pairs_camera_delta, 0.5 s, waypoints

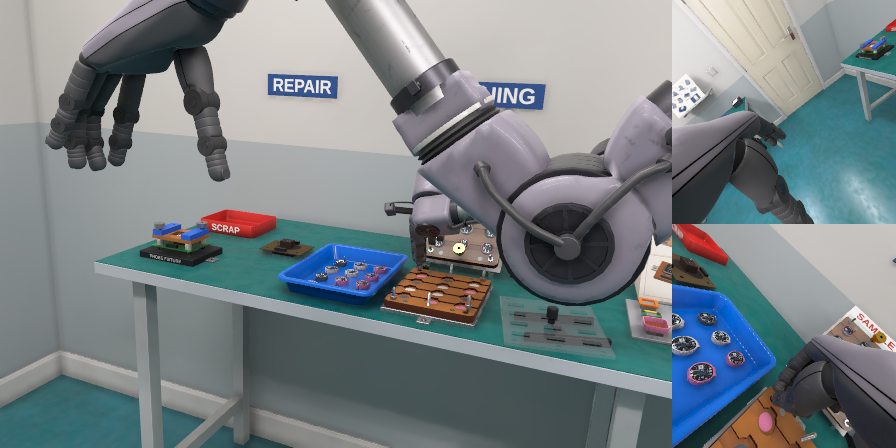R 177 71 1212, 3 92 39, 6 -39 92, 0, tips 15 39 125, 21 54 125, 5 51 126, -11 40 64, -27 38 58. L -148 -54 476, -4 97 25, 91 13 -38, 96, tips 15 12 123, 26 -105 124, 5 -106 125, -16 -106 122, -40 -102 103. Base. Camera 421, 4 -97 -25

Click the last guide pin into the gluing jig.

R: position x=+2 y=+5 z=+3 rotation rx=+0.1 ry=+0.0 rz=+0.0 thumb thumb_x=+0 thumb_y=+2 thumb_z=-1 index index_x=+0 index_y=-2 index_z=-1 middle middle_x=+0 middle_y=-1 middle_z=+0 ring ring_x=+0 ring_y=+0 ring_z=+0 little little_x=+0 little_y=+0 little_z=+0 | L: position x=+0 y=+0 z=+0 | base forward=+0 left=+0 turn_left=+0.0
